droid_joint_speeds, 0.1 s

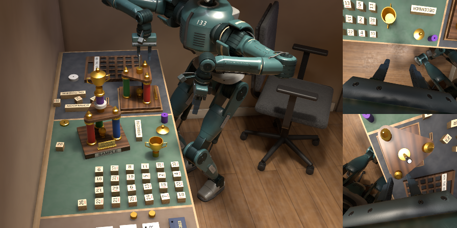R joints 103 37 -89 126 -76 90 33, 325 -96 206, 0 0 -100, 83 -55 0, 36. L joints 131 77 -123 118 -79 84 -2, 391 337 206, 11 -9 -99, -65 -76 -1, 54. Torso joints 330. Base. Camera 1368 1315 1202, -53 -60 -60, -77 63 4

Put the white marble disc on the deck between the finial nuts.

[-0.08, 0.71, 0.08, 0.00, -0.10, 0.01, -0.54, 0.40, 0.00, -0.01, 0.00, 0.00, 0.00, 0.00, 0.01, 0.51, 0.000, 0.000, 0.000, 0.00]
